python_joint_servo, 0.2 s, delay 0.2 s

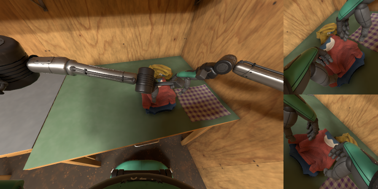R joints 75 71 -75 115 85 -50 9, 480 -187 922, -9 13 -99, 81 58 1, 39, tips 15 20 124, 21 74 125, 4 74 126, -13 75 122, -28 77 110. L joints 101 24 -103 116 50 -71 98, 438 -66 914, -3 -14 -99, -99 13 1, 39, tips 15 -20 124, 21 -74 125, 4 -74 125, -12 -75 122, -27 -77 109. Torso joints 245. Base. Head 0 43. Camera 136 -1 1292, 64 0 -77, 0 -100 0
right.servo_j([1.318, 1.240, -1.301, 2.007, 1.486, -0.876, 0.161])
right.gripper.move(0.039)
right.move_thumb(0.015, 0.020, 0.124)
right.move_index(0.021, 0.074, 0.125)
right.move_middle(0.004, 0.074, 0.126)
right.move_ring(-0.013, 0.075, 0.122)
right.move_little(-0.028, 0.077, 0.110)
left.servo_j([1.763, 0.414, -1.799, 2.026, 0.878, -1.232, 1.710])
left.gripper.move(0.039)
left.move_thumb(0.015, -0.020, 0.124)
left.move_index(0.021, -0.074, 0.125)
left.move_middle(0.004, -0.074, 0.125)
left.move_ring(-0.012, -0.075, 0.122)
left.move_little(-0.027, -0.077, 0.109)
torso.move(0.245)
base.move(0.000, 0.000, 0.000)
head.move(-0.001, 0.749)

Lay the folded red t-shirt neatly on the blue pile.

right.servo_j([1.307, 1.249, -1.305, 2.022, 1.475, -0.865, 0.171])
right.move_thumb(0.015, 0.020, 0.125)
right.move_index(0.021, 0.074, 0.126)
right.move_middle(0.004, 0.073, 0.126)
left.servo_j([1.755, 0.399, -1.801, 2.022, 0.869, -1.236, 1.721])
left.gripper.move(0.040)
head.move(-0.003, 0.750)
